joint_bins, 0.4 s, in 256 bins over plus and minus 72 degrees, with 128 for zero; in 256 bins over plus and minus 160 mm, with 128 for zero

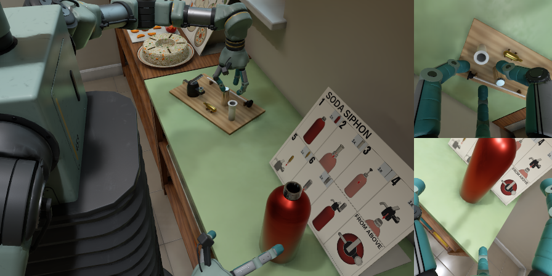R joints -21 13 7 135 -150 67 -141, 383 -169 160, 74 51 -43, 57 -82 0, 142, tips 0 -93 140, 80 46 140, -80 46 140. L joints 55 58 -59 80 -141 106 163, 503 454 149, 0 0 -100, -100 3 0, 47, tips 0 31 147, 27 -16 147, -27 -16 147. Torso joints 441. Base. Camera 243 -505 850, 13 71 -69, 98 -18 0

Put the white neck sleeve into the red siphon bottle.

128 128 128 128 128 128 128 255 128 128 128 128 128 128 128 128 128 127 127 128 128 128 127 129 84 128 128 128 128 128 128 128 128 128 128 128 128 128
